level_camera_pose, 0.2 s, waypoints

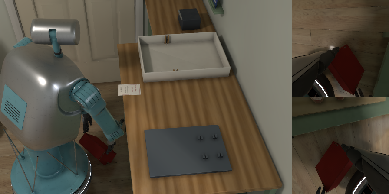R -248 1821 1345, -61 54 58, 18 81 -56, 30, tips 56 104 75, 26 143 96, 4 154 102. L -311 1819 1405, 64 53 -56, 56 -82 -14, 30, tips 55 -104 74, 27 -145 95, 5 -153 102. Base. Camera 2049, 1 73 68, 100 -1 0
R438955586439554558518581444030t500500500i500500500m500500500 L422955601564553444556418486030t500500500i500500500m500500500 B500500500

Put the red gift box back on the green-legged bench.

R439955589439553559517582445026i500501499m499493508 L425955602564552444555418487027t500500501i500500501m498506507
